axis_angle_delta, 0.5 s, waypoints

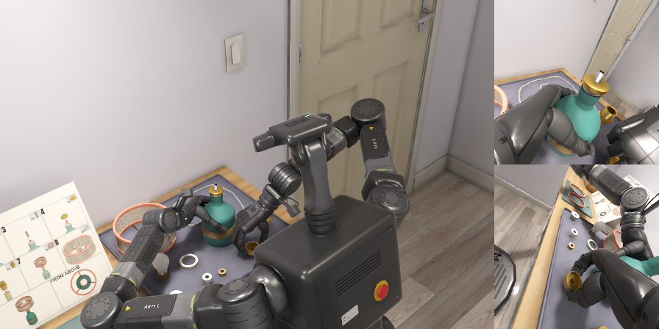R 373 -45 791, 0 0 -100, 34 94 1, 34, tips 15 22 124, 24 71 125, 6 70 125, -10 41 57, -22 41 51. L 494 -30 836, -40 -71 -58, -86 50 -1, 96, tips 16 12 122, 22 -107 124, 4 -97 125, -13 -96 122, -28 -97 106. Base. Camera -534 694 1910, 63 -51 -58, -65 -76 -3

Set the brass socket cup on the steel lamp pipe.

right position: 1.6 -0.1 9.6; rotation: -0.01 -0.01 1.00 13.1; gripper: 1.9; thumb: 0.1 1.4 -0.3; index: -0.1 -0.8 -0.1; middle: 0.0 -0.7 -0.2; ring: 0.0 0.1 -0.1; little: 0.0 0.0 0.0
left position: 0.1 -0.1 -0.2; rotation: 0.50 0.86 0.07 0.4; gripper: 8.4; thumb: -0.2 -0.6 0.1; index: -0.1 0.7 0.2; middle: 0.0 0.4 0.0; ring: 0.0 0.2 0.0; little: 0.0 0.0 0.0
base: 0.0 0.0 0.0
